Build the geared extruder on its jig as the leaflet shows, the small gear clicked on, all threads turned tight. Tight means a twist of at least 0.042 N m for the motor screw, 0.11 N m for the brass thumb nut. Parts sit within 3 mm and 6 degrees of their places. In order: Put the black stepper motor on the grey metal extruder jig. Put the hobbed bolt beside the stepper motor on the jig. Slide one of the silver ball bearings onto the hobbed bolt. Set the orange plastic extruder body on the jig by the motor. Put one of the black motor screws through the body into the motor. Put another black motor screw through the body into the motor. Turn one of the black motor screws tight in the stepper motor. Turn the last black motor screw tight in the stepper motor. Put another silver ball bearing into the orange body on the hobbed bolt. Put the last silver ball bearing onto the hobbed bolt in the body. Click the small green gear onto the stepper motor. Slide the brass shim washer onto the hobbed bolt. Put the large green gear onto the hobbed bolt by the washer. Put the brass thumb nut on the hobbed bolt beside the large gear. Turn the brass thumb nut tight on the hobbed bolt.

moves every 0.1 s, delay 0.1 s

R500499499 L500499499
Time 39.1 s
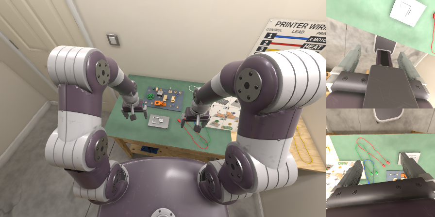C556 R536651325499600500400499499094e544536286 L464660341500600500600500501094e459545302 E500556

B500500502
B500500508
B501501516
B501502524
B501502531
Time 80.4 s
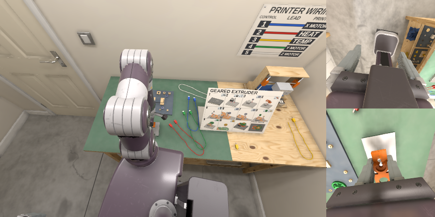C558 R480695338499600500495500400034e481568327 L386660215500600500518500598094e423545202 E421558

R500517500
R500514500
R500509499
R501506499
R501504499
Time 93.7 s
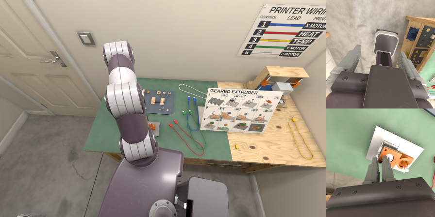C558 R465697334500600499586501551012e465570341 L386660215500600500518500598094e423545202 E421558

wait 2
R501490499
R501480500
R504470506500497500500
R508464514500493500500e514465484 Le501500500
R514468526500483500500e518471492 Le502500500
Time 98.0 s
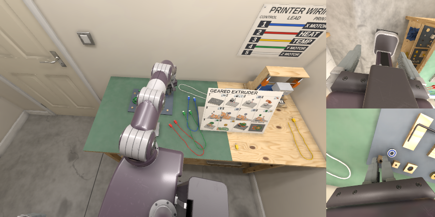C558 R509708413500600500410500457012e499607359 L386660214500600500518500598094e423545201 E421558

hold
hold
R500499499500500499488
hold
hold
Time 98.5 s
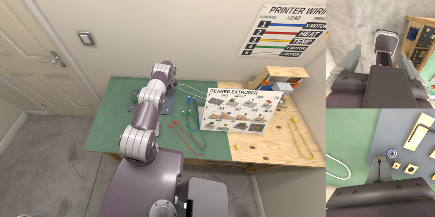C558 R509708413500600500410501457006e498607359 L386660214500600500518500598094e423545202 E421558

hold
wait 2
R500490498
R499480497500499500500
R493471488500494500500
R485467478500487501500
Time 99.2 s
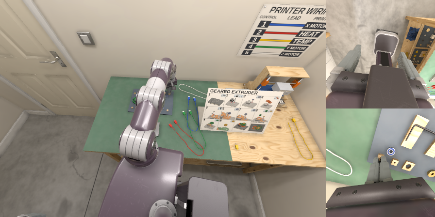C559 R508701411501600501411501454006e498597358 L386660214500600500518500598094e423545201 E421558

R479469469499476501500
R475475463498467500500
R475481464498463500500
R478485468498462500500
R480488471499462500500
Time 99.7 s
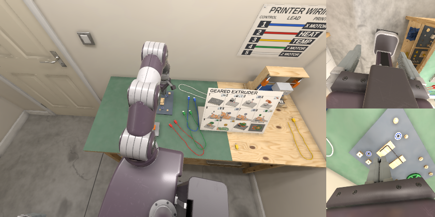C558 R497688394501600501453501412006e491574352 L386660214500600500518500598094e423545202 E421558

R481489472499461501500
R482489472499461501500
R482490473499462500500
R482490474499462500500
R483490474499462500500
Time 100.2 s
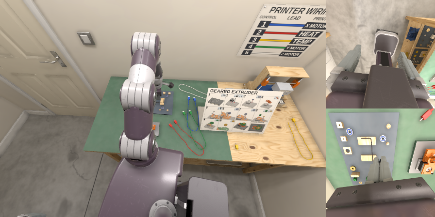C558 R487682379500600501525501403006e485563345 L386660214500600500518500598094e423545202 E421558

R484492474500462500500
R484492473500462501500
R482493471499462501500
R481495470499462500500
R480499467499462500500
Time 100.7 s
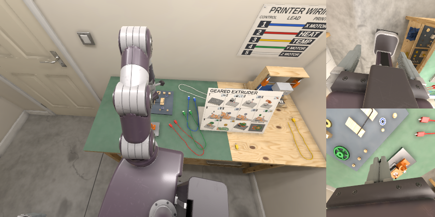C558 R477679364500600501584500446006e479556337 L386660215500600500518500598094e423545202 E421558

R480502465500464501500
R480507463500468501500
R480512464500473500500
R484516470499481500500
R489518478499489501500
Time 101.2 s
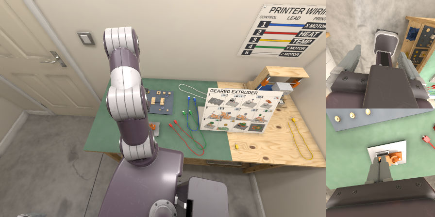C558 R467684345500600500600500499006e470557335 L386660215500600500518500598094e423545202 E421558

R494516488500495501500
R498511495
R501505497e503508480
Re504504477
Re504503476
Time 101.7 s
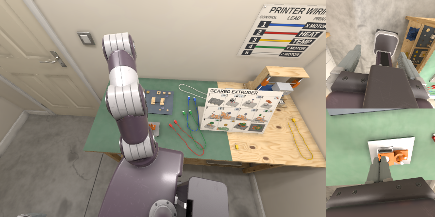C558 R466689342499600500600501503006e468562338 L386660215500600500518500598094e423545202 E421558

Re504503476
hold
R501500499
hold
R500504499
R499509499
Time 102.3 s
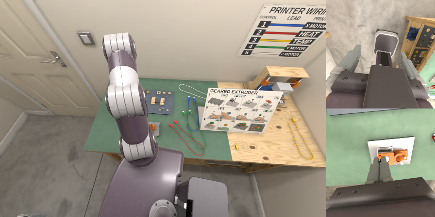C558 R466690342499600500600501503006e468563339 L386660215500600500518500598094e423545202 E421558

R500511499
R500510499
R500506499
R500503499
R501502499
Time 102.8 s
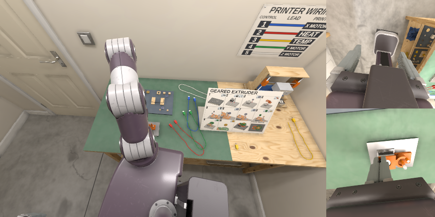C558 R465695342499600500600501503006e467568341 L386660215500600500518500598094e423545202 E421558

R501502499
hold
hold
hold
R500501499
R500503499
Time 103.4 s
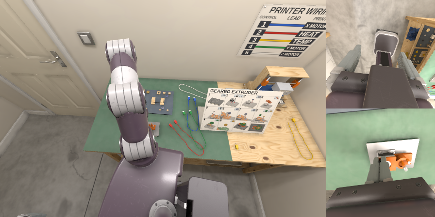C558 R465696342499600500600501503006e467569342 L386660215500600500518500598094e423545202 E421558

hold
hold
R501500499500515500500
R501500499500531500500
R501500499500542500500
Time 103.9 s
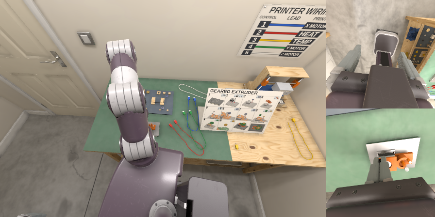C558 R465697342499600500599501487006e467569343 L386660215501600500518500598094e423545202 E421558

R501500499500549500500
R500500499499552500500
R500500499499554500500
R501500499500554500500
R501500499500553500500
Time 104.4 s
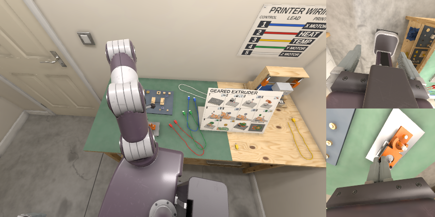C558 R465697342500600500546501411006e466569343 L386660215500600500518500598094e423545202 E421558

R500500499499553500500
R500500499499554501500
R500500499500554501500
R501500499500553500500
R501500499499552500500
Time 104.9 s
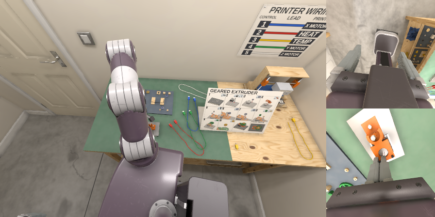C558 R465697342499600501448500415006e466569343 L386660215500600500518500598094e423545202 E421558

R501500499499553500500
R501500499500553500500
R501499499500553500500
R501500499500553501500
R501500499500553501500
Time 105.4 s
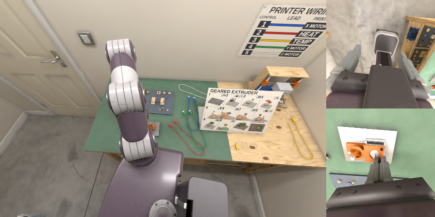C558 R465697342500600500400500501006e466569344 L386660215500600500518500598094e423545202 E421558

R501500499500553500500
R501499499500553500500
R501500499500552501500
R501500499500553501500
R501500499500553500500
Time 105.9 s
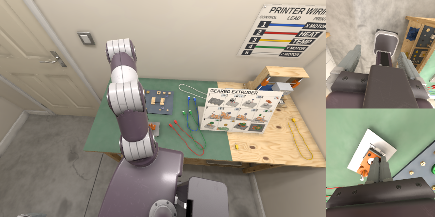C558 R466697342499600501449499586006e466569344 L386660215500600500518500598094e423545202 E421558

R501500499499553500500
R501500499499554500500
R501500499500553500500
R500500499500553500500
R500500499500551500500
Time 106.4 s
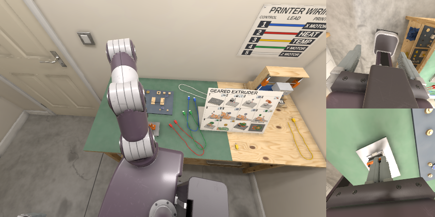C558 R466697342500600500548500588006e466569344 L386660215501600500518500598094e423545202 E421558

R501499499500544500500
R501500499500535500500
R500500499500520500500
R500500499500507500500
hold
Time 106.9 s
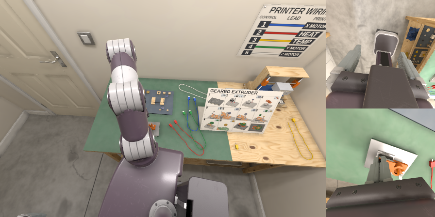C558 R465697342500600500591500543006e466569344 L386660215500600500518500598094e423545202 E421558

hold
R501500499500499500510
R501500499500499500507
R500498499
R500491499
